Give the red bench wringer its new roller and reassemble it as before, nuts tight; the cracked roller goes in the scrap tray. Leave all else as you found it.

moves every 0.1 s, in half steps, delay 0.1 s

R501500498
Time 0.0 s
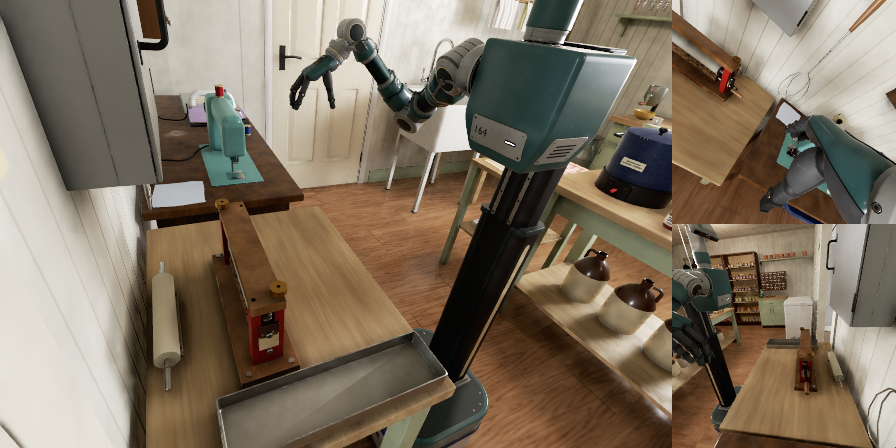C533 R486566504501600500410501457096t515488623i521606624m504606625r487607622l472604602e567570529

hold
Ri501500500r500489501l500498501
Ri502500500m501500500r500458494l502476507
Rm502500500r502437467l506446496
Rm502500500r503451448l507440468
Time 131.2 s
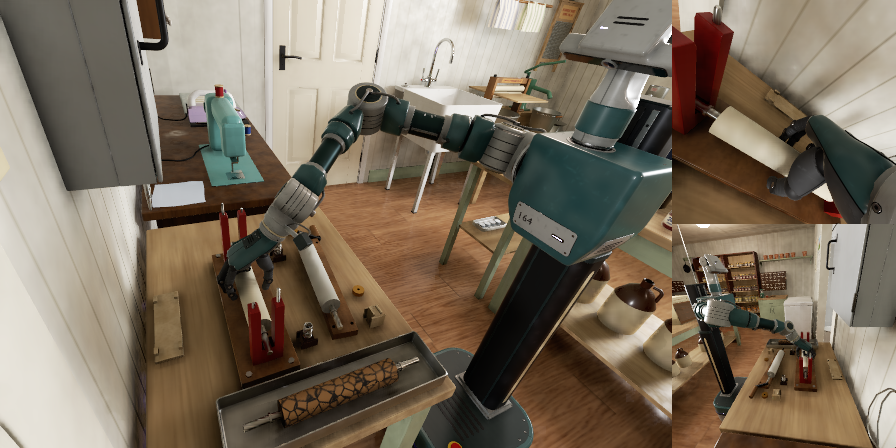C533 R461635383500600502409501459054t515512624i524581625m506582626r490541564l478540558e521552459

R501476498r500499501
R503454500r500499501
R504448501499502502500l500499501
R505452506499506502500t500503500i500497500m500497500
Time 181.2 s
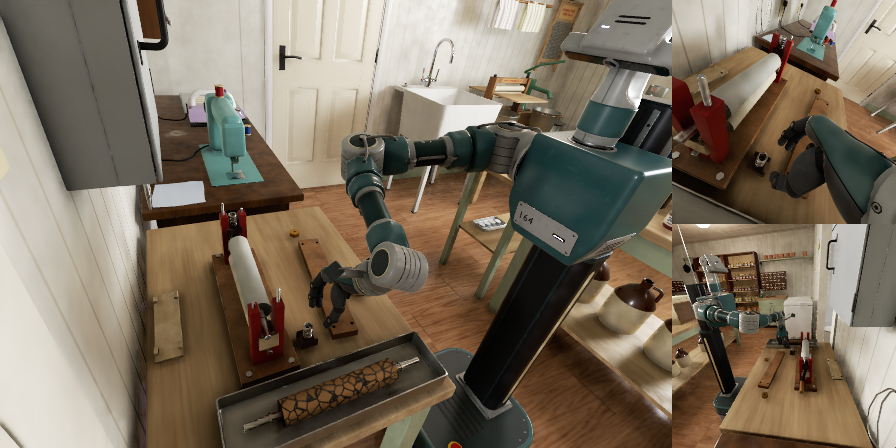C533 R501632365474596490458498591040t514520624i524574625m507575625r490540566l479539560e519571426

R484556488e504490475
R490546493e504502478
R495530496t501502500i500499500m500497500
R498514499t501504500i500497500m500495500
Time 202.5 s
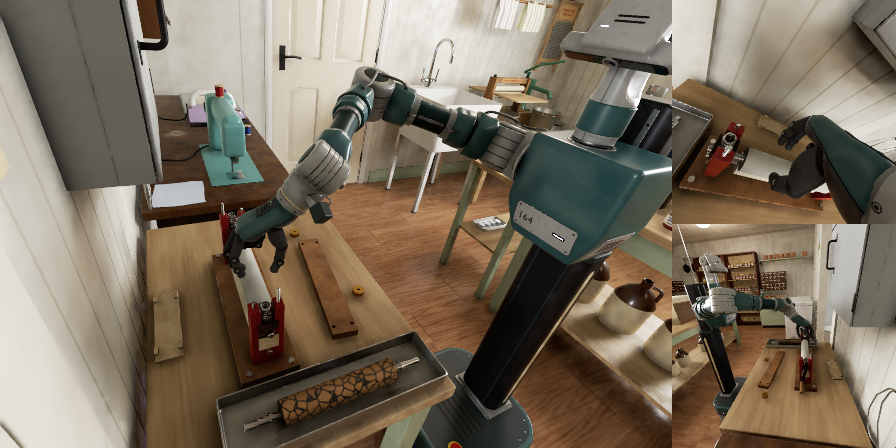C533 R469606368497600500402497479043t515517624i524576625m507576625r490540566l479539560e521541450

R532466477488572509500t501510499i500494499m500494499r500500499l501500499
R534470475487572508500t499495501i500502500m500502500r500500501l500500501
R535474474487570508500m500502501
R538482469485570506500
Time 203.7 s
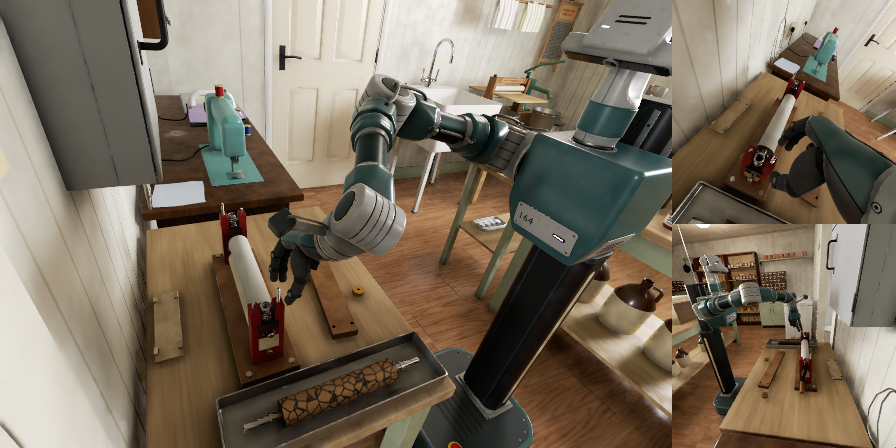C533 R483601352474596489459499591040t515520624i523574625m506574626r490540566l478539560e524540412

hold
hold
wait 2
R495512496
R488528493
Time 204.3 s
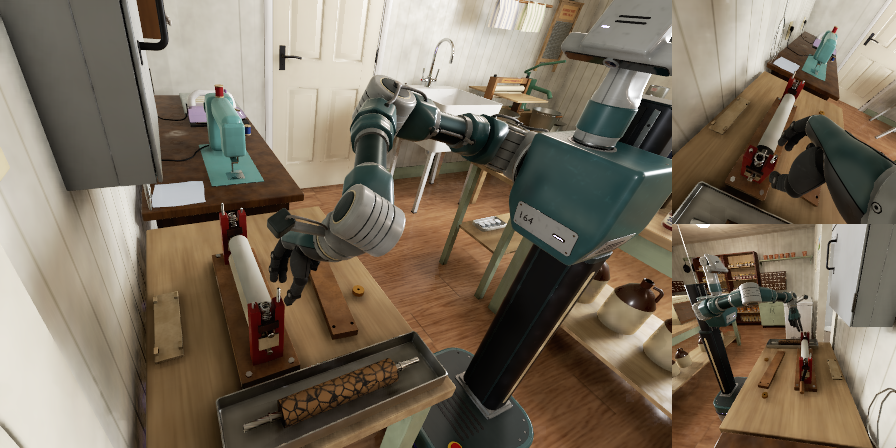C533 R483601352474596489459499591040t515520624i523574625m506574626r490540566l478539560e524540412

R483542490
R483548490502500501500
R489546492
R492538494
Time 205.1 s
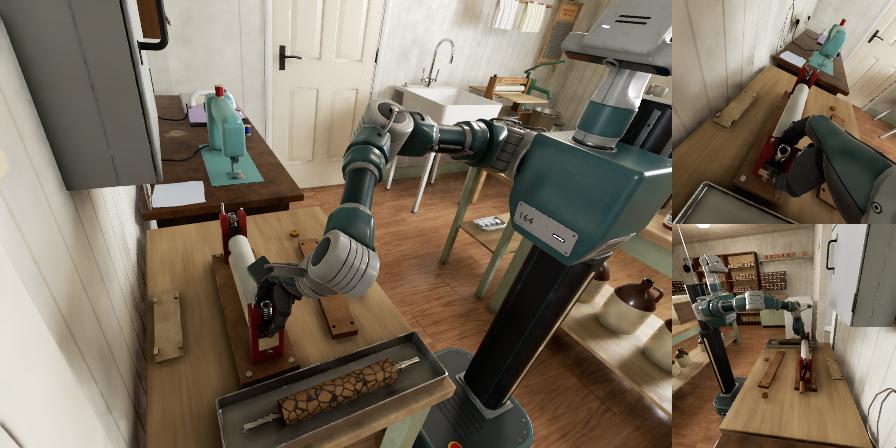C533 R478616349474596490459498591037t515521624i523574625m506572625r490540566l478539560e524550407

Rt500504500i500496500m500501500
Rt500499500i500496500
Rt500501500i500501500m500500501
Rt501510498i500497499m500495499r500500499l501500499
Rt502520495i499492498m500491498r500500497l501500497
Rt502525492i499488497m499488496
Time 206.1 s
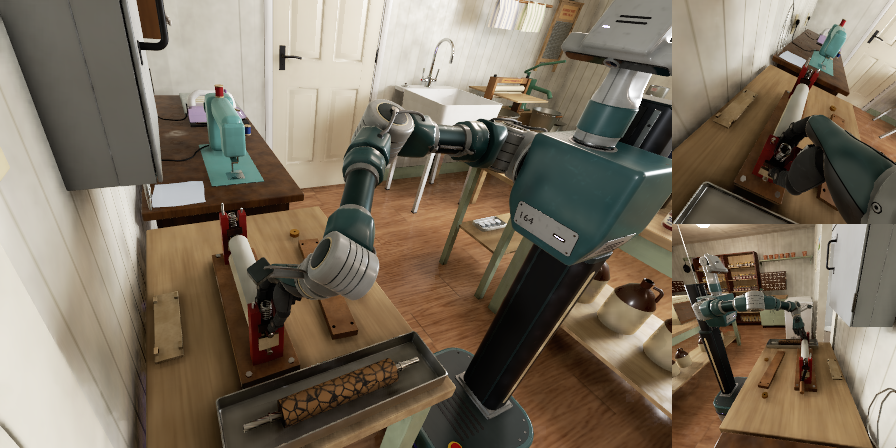C533 R477617349474596490459498591029t515526624i524570625m506570625r490540561l479539555e524550406

R504504501
Rr500501497l500501498
R503506500
hold
R503508500r499501499l500501499
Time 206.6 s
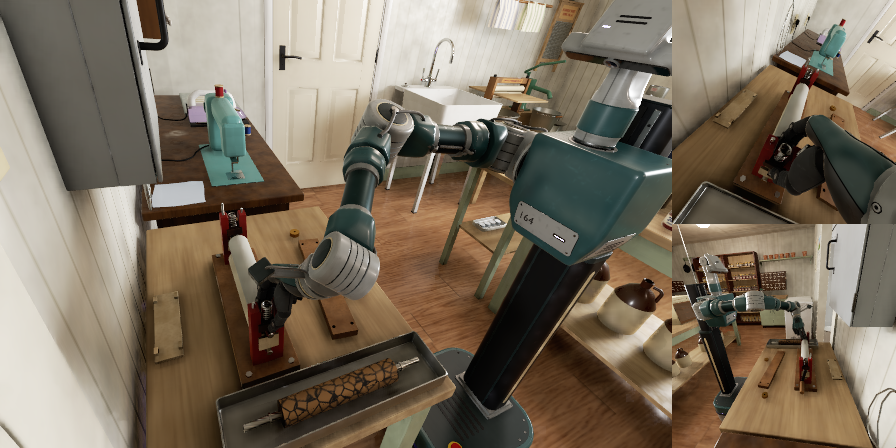C533 R478617349473596490459498591029t515525624i524570625m507570625r490540558l479540553e524550406

hold
R503510500
Rr500501499l500501499
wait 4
R501504498
R501500498
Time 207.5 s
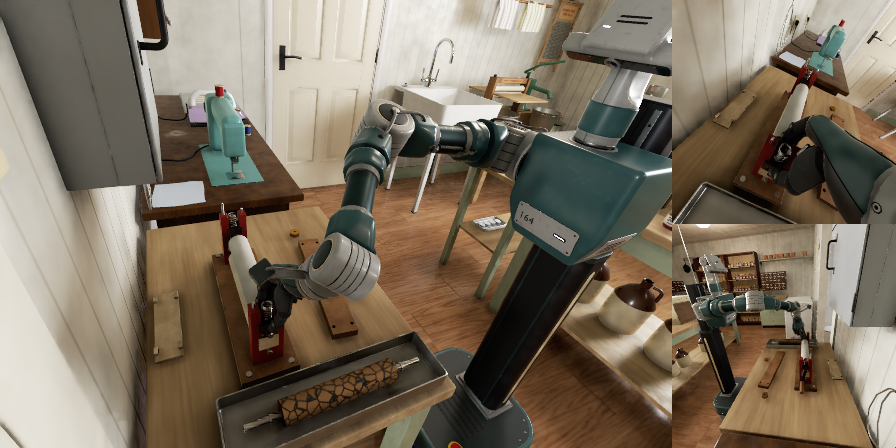C533 R478617349473596491459497591029t515525624i524570625m507570625r490542556l478542551e524550406

R502496497
hold
hold
R504500498
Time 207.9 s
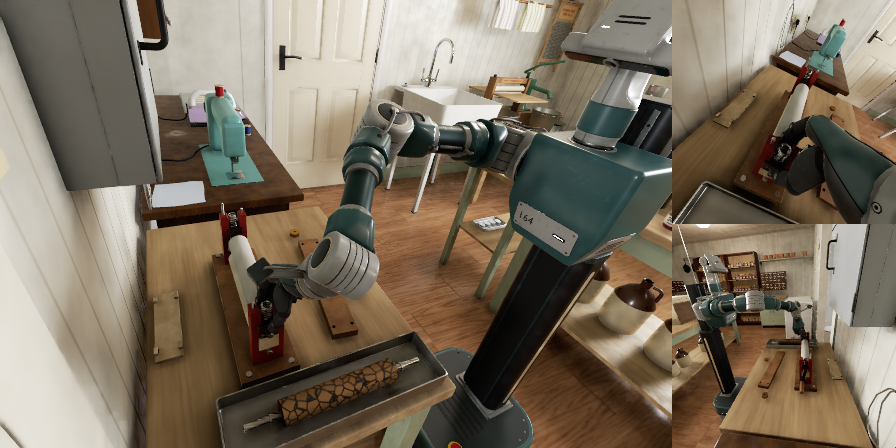C533 R477616349474596490459498591029t515525624i524570625m507570625r490542556l478542551e524550406

R504504498
R504506498
R504508498
R502510497
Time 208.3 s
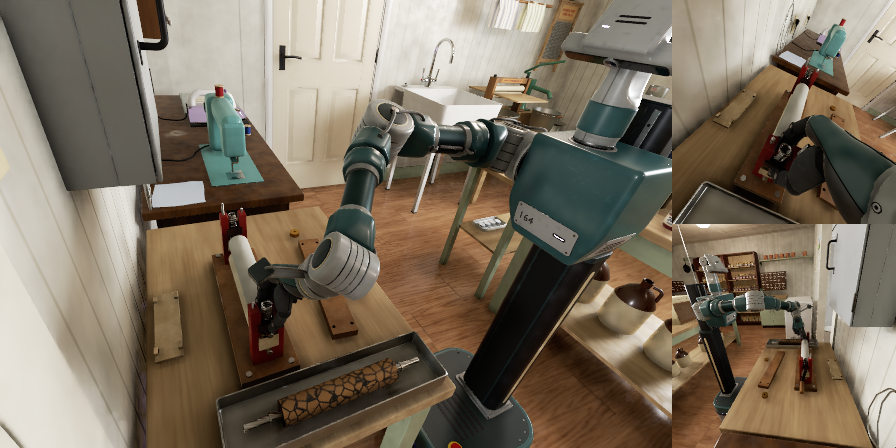C533 R478617349473596490459498591029t515526624i524570625m507570625r490542556l478542551e524550406

hold
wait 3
R504510498
hold
Rt502523493m499486495r500501500
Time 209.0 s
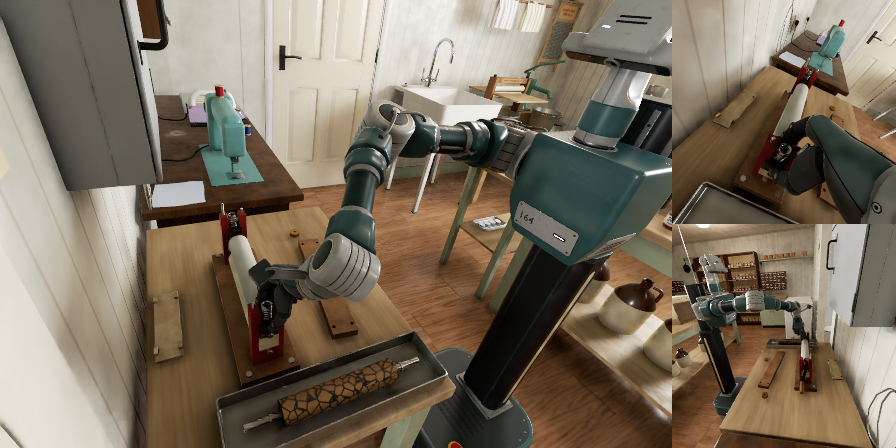C533 R478617349473596491459497591029t515526624i524570625m507570625r490543556l478542551e524550406

hold
Rt501517495i499491498m499490496
R501506498t500506499i500497500m500497499
R500500500497498498500t500499500i500501500m500501500r500499500
Rt500499500i500501500
Rt500499500i500502500m500502501
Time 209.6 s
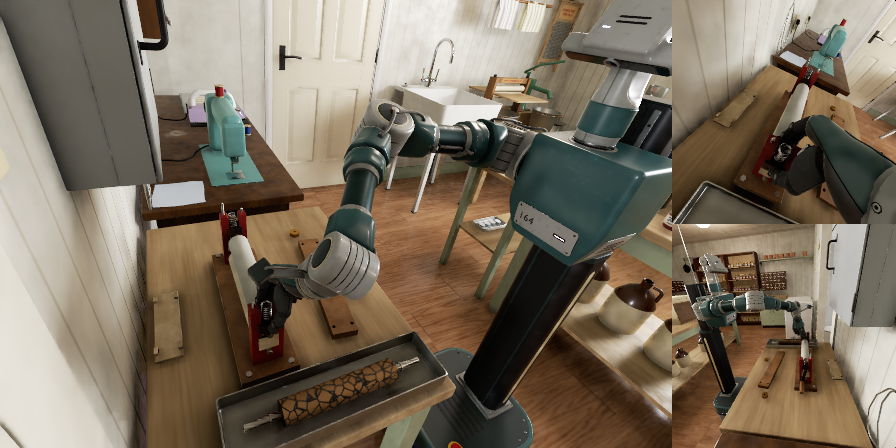C533 R477617349474596490458498591032t515524624i524571625m507571624r490542556l478542551e524550406

R503500500500500500500t500498500i500502500m500503501
Ri500502500m500503500
R503498500i500501500
R504494501i500499500m501503500
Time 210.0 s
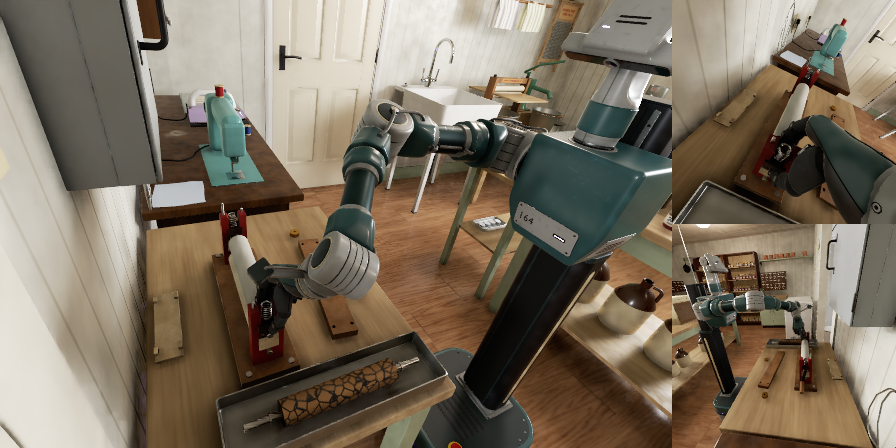C533 R478617349474596490458498591036t515522624i524574625m507572624r490542556l478542551e524550406

R508474503
R514454505
R517444508t500498500m499499500r500499502l500499501
R518442506500498500500t500496500i500503500m499502500r500499506l501498505
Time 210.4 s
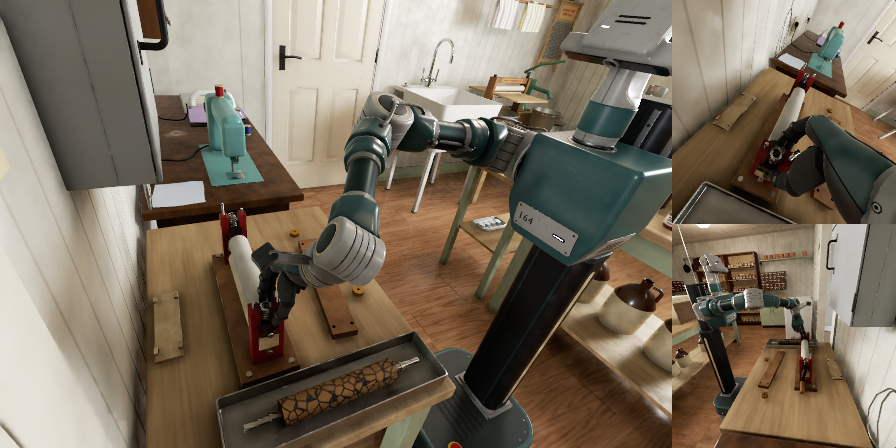C533 R479610350474596490458498591037t515522624i524573625m507575625r490542556l478542551e524547408

R515450506503490500500t500490500i500509500m499507500r500500505l500499504
R512458507508478499500t500490500i499510500m500509500r500499503l501499505
R507454510514460498500r500500502l501499504
R505446516517444498500i500503500r500500502
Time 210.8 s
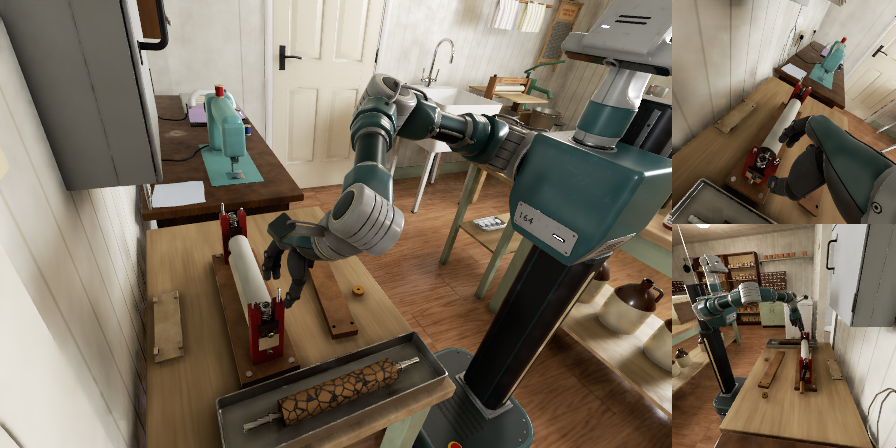C533 R482601351475596490451496587052t515513624i524580625m506581625r490541562l478540556e524540413

R498454526518436496500r500500502l500500502
R487470530518432496500r500500502l500500501
R476492532516430495500r500500502
R473510532515432494500
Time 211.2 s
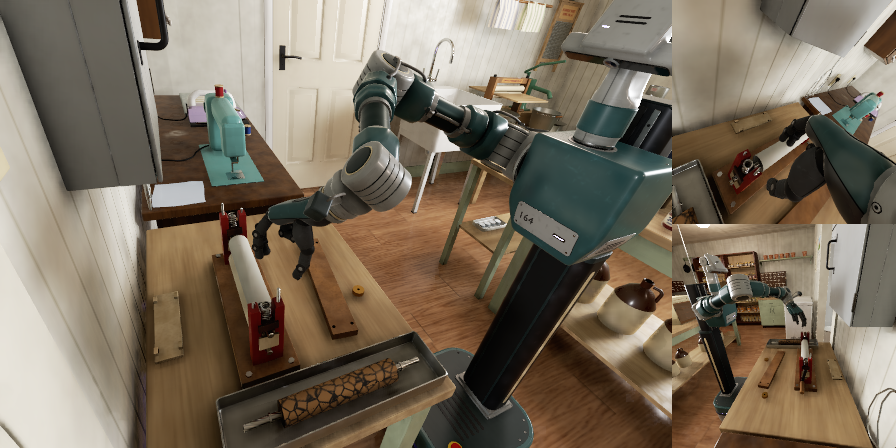C533 R480591357484598494413489549058t515510624i524583625m507584625r490541565l479539559e523531426

R473522530513432492500
R471526526513430492500
R469532524510430493500
R469538524509432492500e499530562
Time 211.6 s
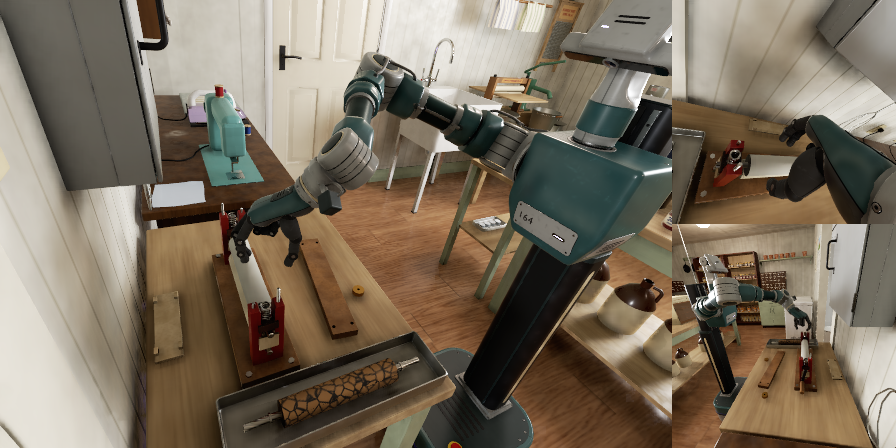C533 R474596364492600498400492504058t515510624i524583625m507584625r490541565l479539559e522534444

R473542522506442492500e498532546
R481544516502456494500e497532530
R490552507501476496500
R498558503
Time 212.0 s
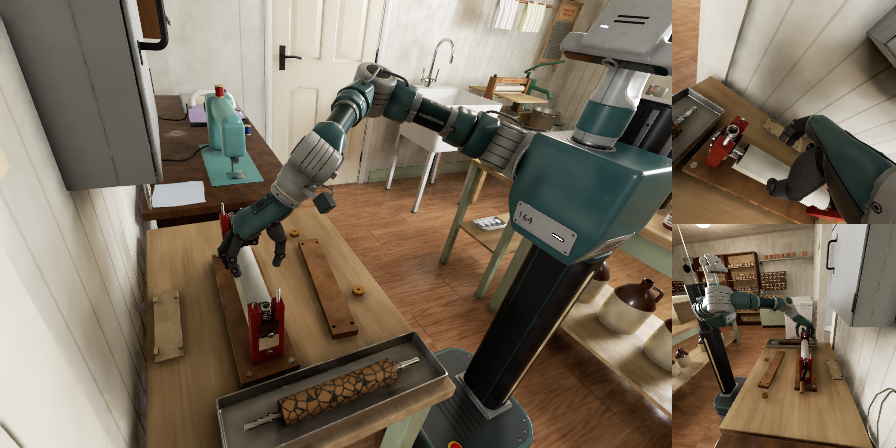C533 R468607369499600502409500459058t515510624i524583625m507584625r490541565l479539559e522540454

R503562500
R504558498t500504500i500497500m500498500
R503546500t500506500i500495500m500496500
R503530500i500495500m500496500
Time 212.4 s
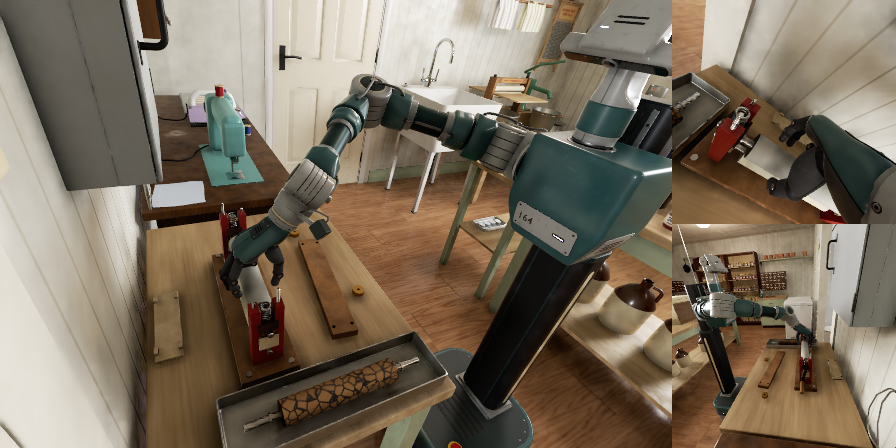C533 R468620369499600502409500458055t515512624i524582625m507583625r490541565l479539559e520546453

R503514500t500505500i500495500m500496500
Ri500495500m500496500
Rt500504500i500495500m500496500
Ri500501500m500496500
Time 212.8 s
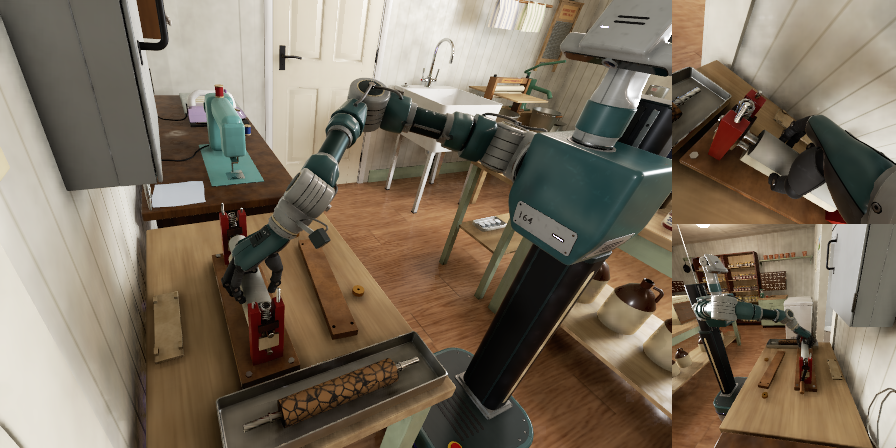C533 R468623369499600502409500458044t515517624i524576625m506577625r490541565l479539559e520549453

Rt500503500i500501500m500496500
Rt500503500m500501500
Rt500504500i499497500m500498500
Rt501517497i499490499m499491498r500500498l500500498
Rt502528492i498484497m499484496r500500497
Rt503531489i498483496m499483494l501500497
Rt503533489i498482496m500482494r500500497
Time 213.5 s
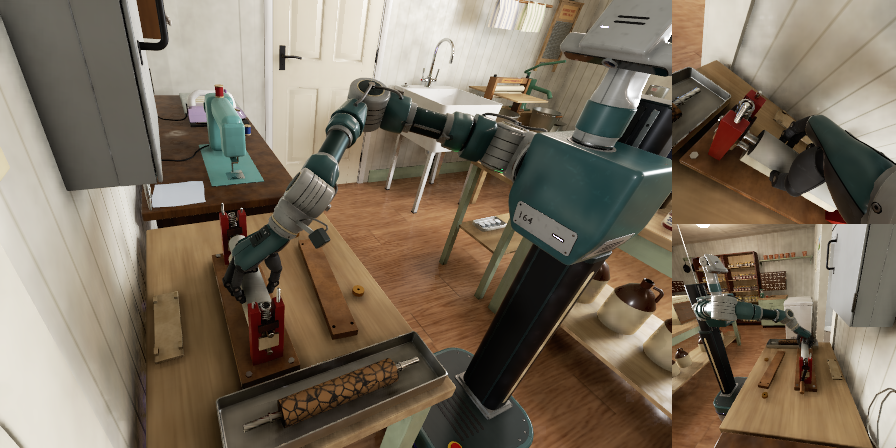C533 R468623369499600502409500458038t515522624i524575625m506575625r490541564l479539558e520549453

Rr500500497l501501498
Ri499482496l500500498
R502496501r500500497l500500498
R502494501
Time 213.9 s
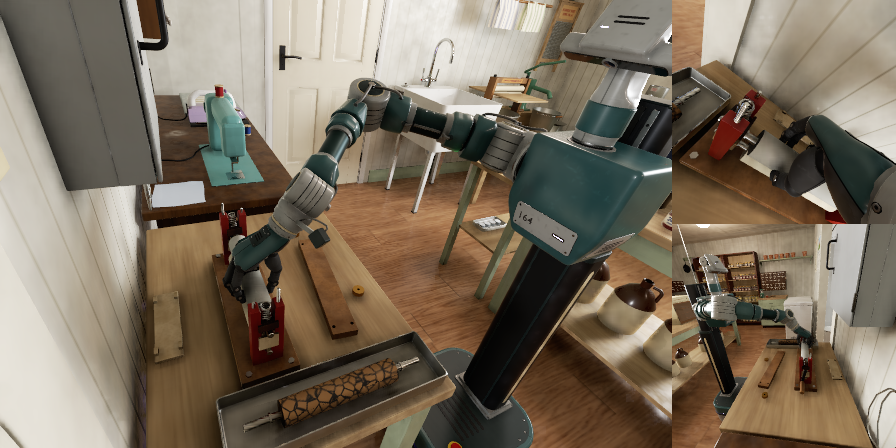C533 R468623369499600502409500458037t515522624i524574625m507574625r490541560l479540555e520549453

R500494503r500501497l500501498
R499494504
R499494504
Ri498483496r499501499l500501499
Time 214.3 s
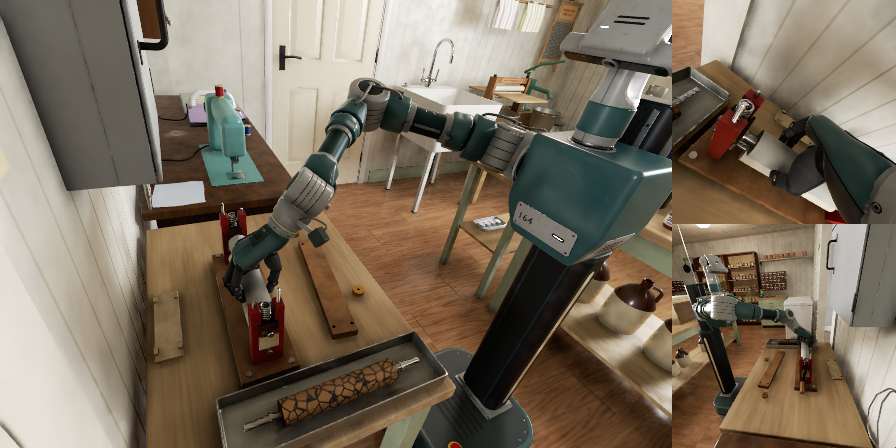C533 R467623370500600502409500458037t516522624i524574625m507574625r491541557l479541552e520548453

R503498500
R502500497
R502502497
R504502498t502532489i498484496m499484495r500501499l500500499
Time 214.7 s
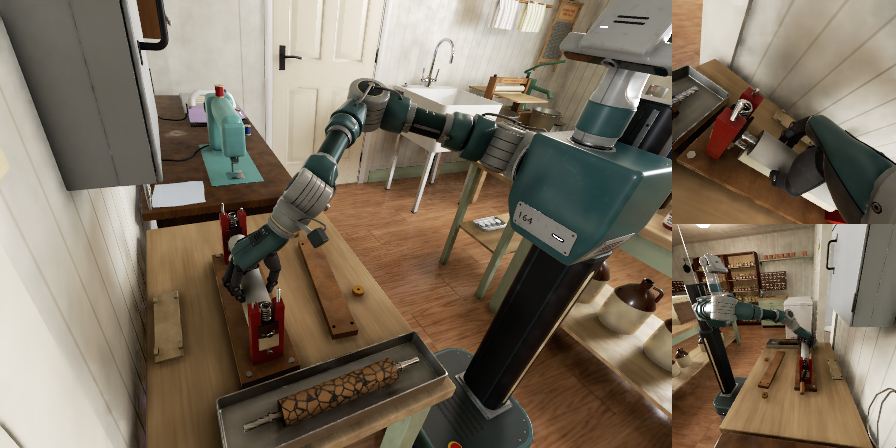C533 R467623370499600502409500459037t515521624i524574625m507574625r490542556l478541552e520549453

hold
R503502500
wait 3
R503504500t501517496i499492499m499491498
R504504498t500501500i500500501m500499500
Rt500499500i500501500m500501500
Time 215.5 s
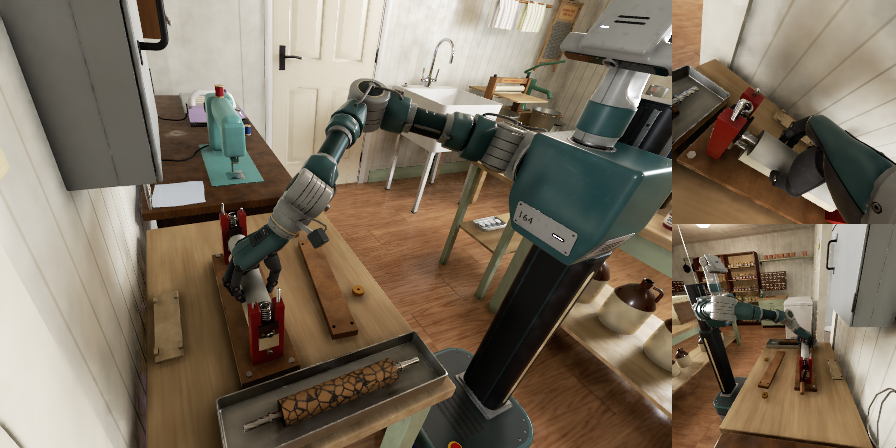C533 R467623370499600502409500459038t515521624i524574625m507574625r490543556l478541551e520549453

Rt500499500i500501500m500502500
Rt500499500i500502500m500502500
Rt500498500i500503500m500503500
R503498500t500493500i500506500m500506500r500499504l500499503
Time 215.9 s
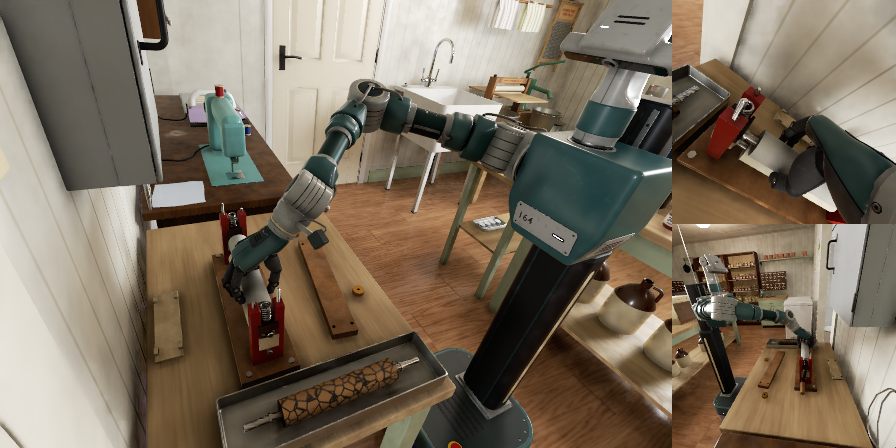C533 R467624370499600502409500459042t515519624i524576626m507576625r490543556l478541551e520549453

R503492500t500494500i500504500m500504500
R503472500t500497500i500501500m500501500r500498507l501498506
R503452500
R504444501r500500503l500500503
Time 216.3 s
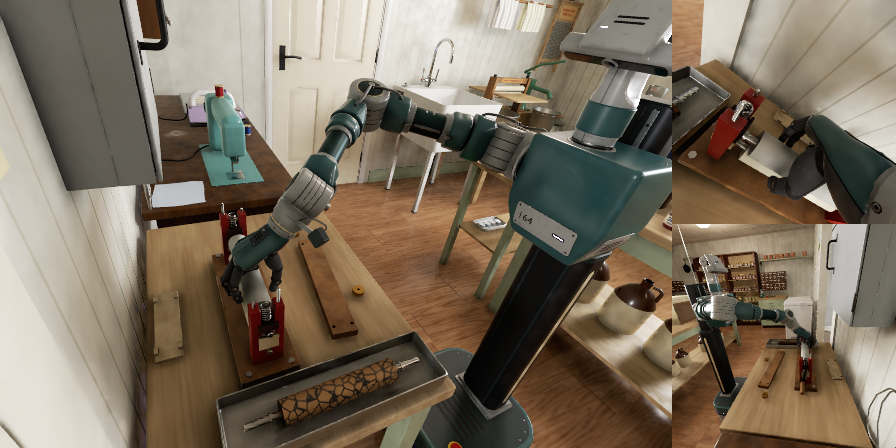C533 R467622370499600502409500458053t515513624i524581626m507581625r490541560l478540555e520548453

R509448504t500498500i500502500m500502500r500500502l500500502
R521460518t500492500i500508500m500508500r500500502e509478522
R535474536501502498500t500488500i500512500m500512500e514480541
R552494557500504500500r500500501l501500501
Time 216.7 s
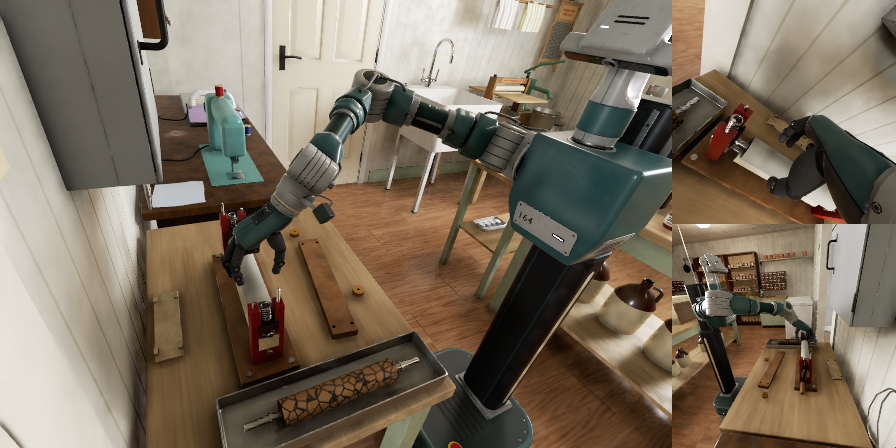C533 R469611372499600502409500458058t515510624i524583626m507583625r490541565l478539558e522543457

R567514570500506500500
R571530576500508500500
R570538573500508500500
R569548572501508498500
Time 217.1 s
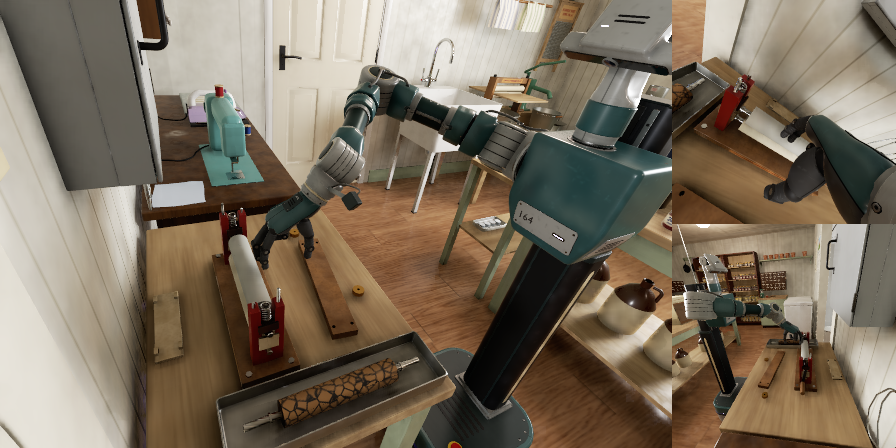C533 R482613386499600501407500463076t515501624i524592626m507592625r490541566l479539559e527544473

R567552570501506498500e535526564
R562556564501506498500
R555556556500506500500
R538550539
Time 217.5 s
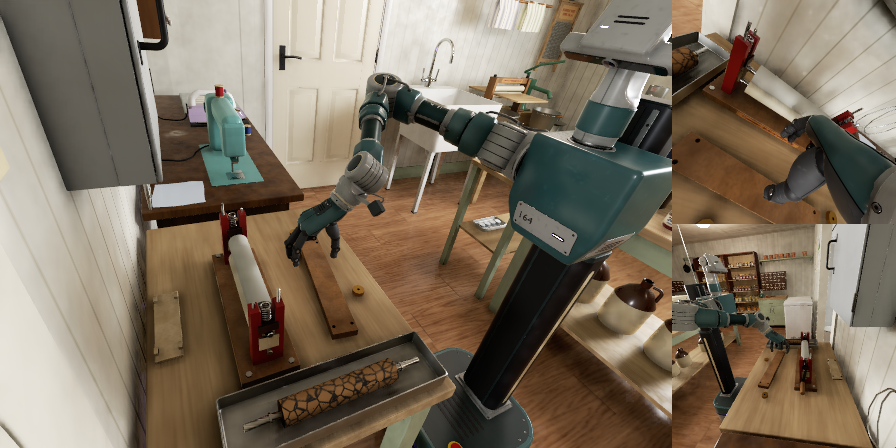C533 R496625401500600501405500468077t515501624i524592626m507593625r490541566l479539559e535550487

R523538520
R511520506
R506506502
hold
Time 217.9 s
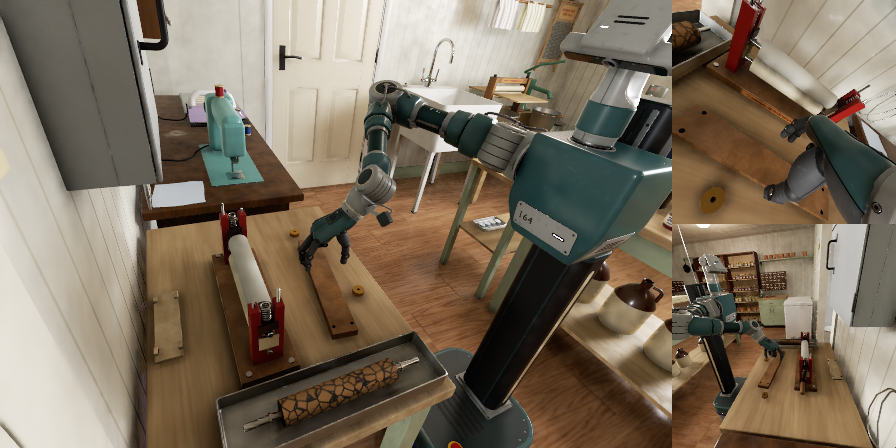C533 R502633407500600501405500469077t515501624i524592626m507593625r490541566l479539559e537555491

hold
hold
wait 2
R503520500502502501500
R503542502t500503500i500499500m500497500e494524495
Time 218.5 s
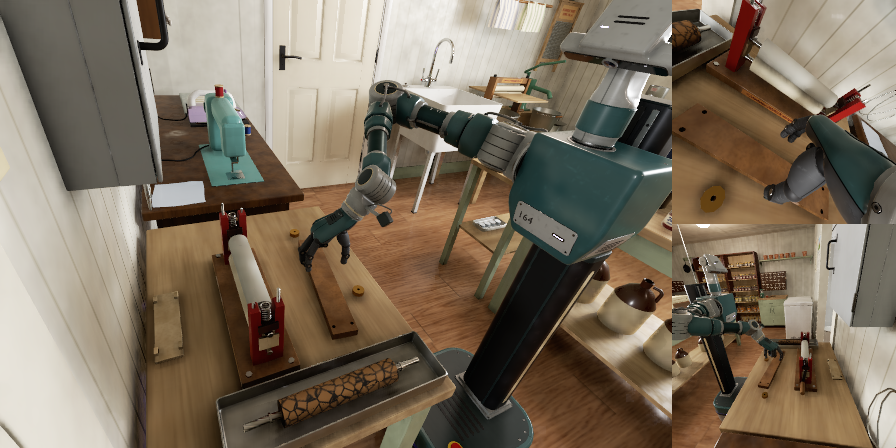C533 R502633407500600501405500469077t515501624i524592626m507593625r490541566l479539559e538555491

R503552502500502500500t500505500i500497500m500495500e495534496
R504552501t500505500m500495500e492528494
R504540498t500505500i500497500m500495500e492514491
R504526498t500505500i500497500m500495500e496508495
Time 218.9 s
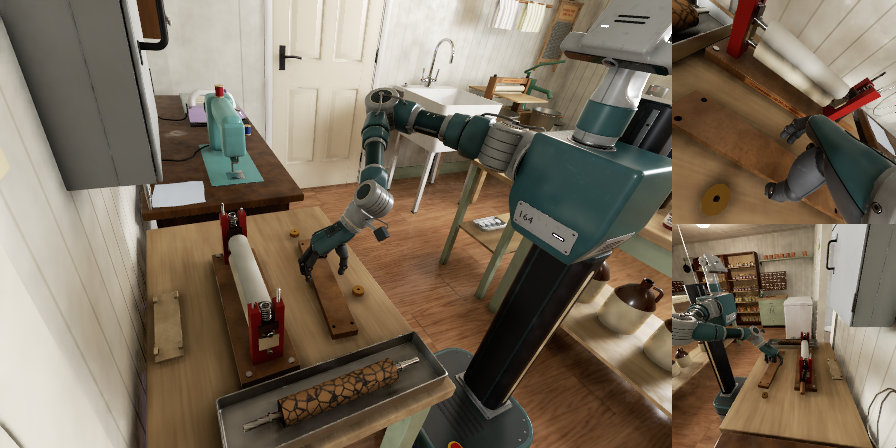C533 R502644408500600502405500470069t515505624i524590626m507588625r490541566l479539559e536560490

R503512500t500504500i500497500m500495500
Rt500504500i500496500m500495500
Rt500504500m499500500
Rt500504500i500496500m500501500
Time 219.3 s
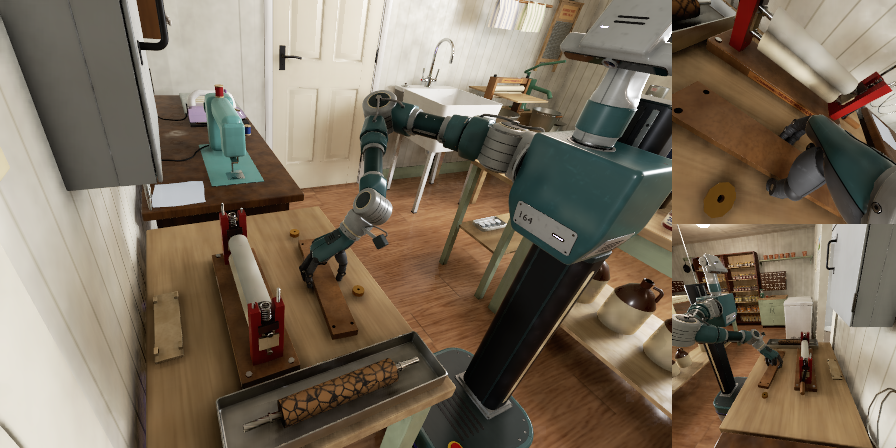C533 R503647408499600502405500470059t515510624i524586626m507583625r490541566l479539559e535561488

Rt500499500i500496500
Ri500496500
Rt500505500i500498500m500497500
Rt501520497i499492499m500491498r500500498l500500498
R503500500t502533493i498485498m499485497r500500497
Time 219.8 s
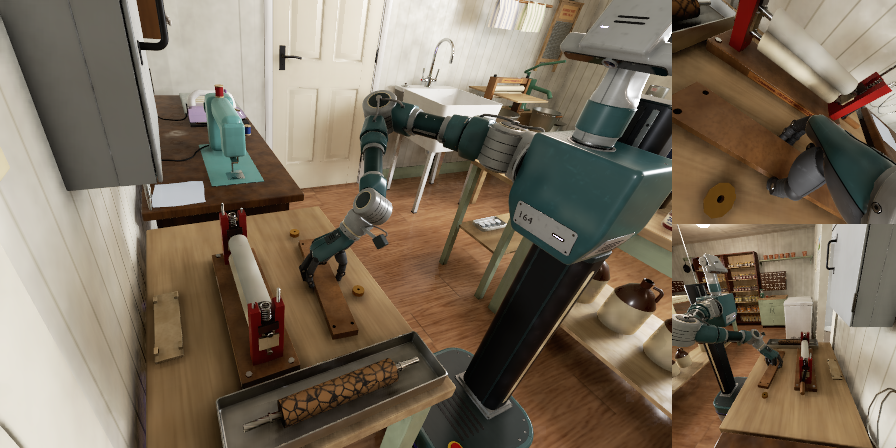C533 R503647408499600502405500470056t515511624i524582626m507583625r490541566l479539559e535561488

Rt503535491i498482497m499483496r500500497l501500497
Rt503536491i498480497m499481496r500500497
Rr500500497l501501498
R501496498t503536490r500500497l500500498
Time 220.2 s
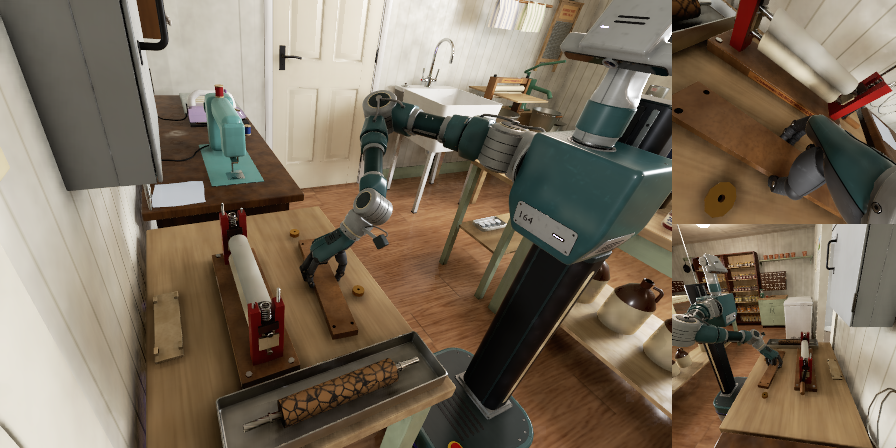C533 R503647408499600502405500470052t515514624i523581625m506581625r490541562l479539556e535561488

R503480500i499481497r500500497l500500498
R501460498500500500500
R495432494500498500500r500501497l500501498
R487410488
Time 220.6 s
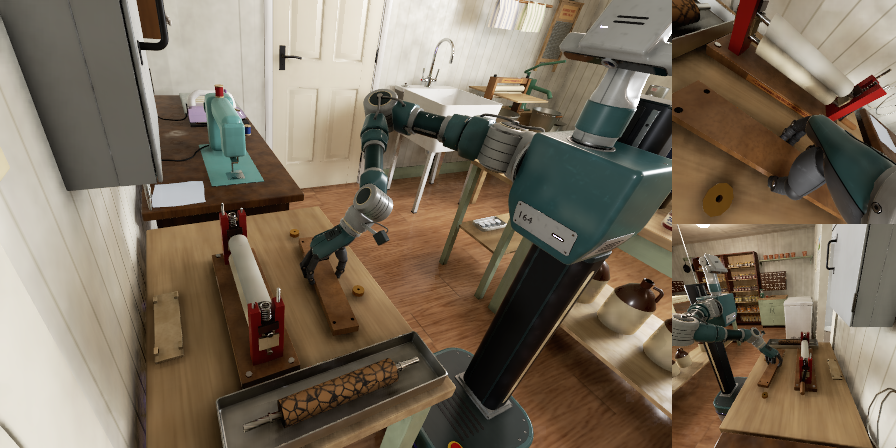C533 R503645408500600502405500470052t514514624i523581626m506581625r490540559l479539554e536560490

R476400482500496500500t503534491i499482497m500483496l500501498
R465402476502494501500
R456404472502494501500t503532492i499483497m500484496r499501499l500501499e492460484
R451406468500494500500t503531492e488460476
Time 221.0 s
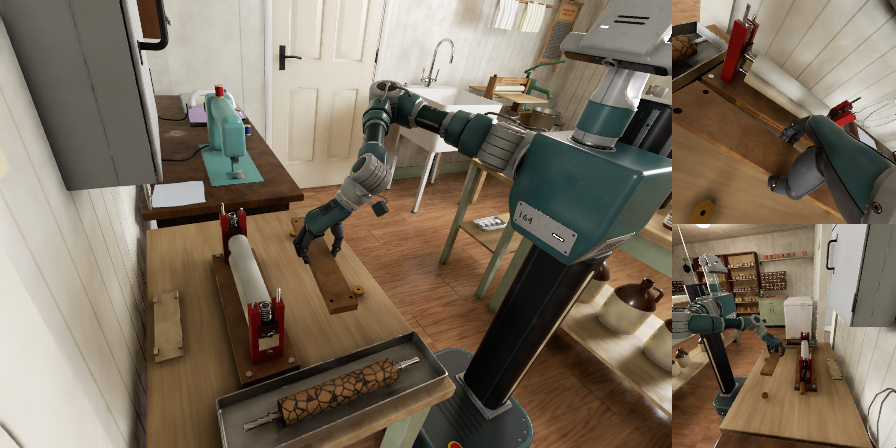C533 R497623404500600502405500467052t514514624i524581626m506581625r490541557l478541551e537553490

R446410465500494500500t502531493i498484498m499485497r500502499e486460472
R443416462500494500500t502530493
R437422458499494502500
R431430456499494502500
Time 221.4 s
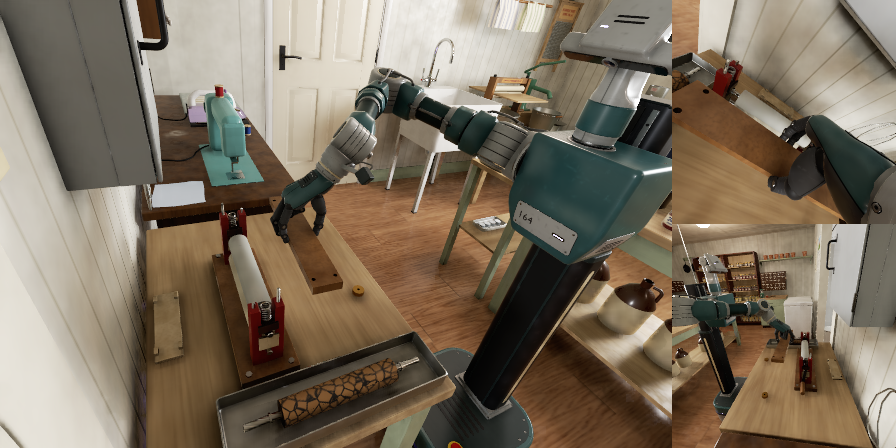C533 R486606398500600502407501464052t514514624i524581626m506581625r490543556l478542551e533544484

R426444452t503531493m500485496
R424460451500496503500
R436484459t503532492i499483497m500484496
R454506471e482500457
